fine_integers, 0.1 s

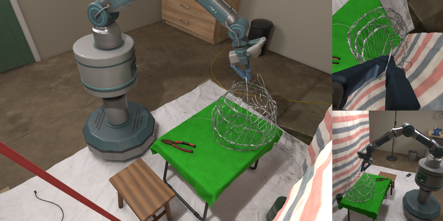R 759 -250 764, 35 -6 -94, 92 -16 35, 0. Camera 431 -1205 1394, -5 74 -67, 100 6 0
75923,-24970,76370,21758,18368,3337,0

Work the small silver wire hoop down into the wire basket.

77285,-25462,72689,21863,18106,3391,0
